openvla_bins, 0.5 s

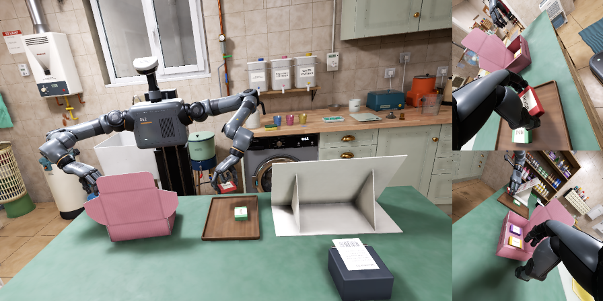R -524 157 1009, 26 92 28, 92 -14 -37, 60, tips 17 8 123, 27 85 125, 6 85 125, -16 85 121. L 3 151 1086, 16 96 21, 94 -21 27, 65, tips 16 -8 124, 27 -89 125, 6 -89 124, -14 -43 56. Base. Camera 614, -10 -93 -35

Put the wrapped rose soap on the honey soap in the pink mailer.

128 128 128 128 128 128 160 128 128 128 128 128 128 128 128 128 128 128 128 127 127 128 128 128 128 133 128 128 128 128 128 128 128 128 128 128 128 128 128 128 128
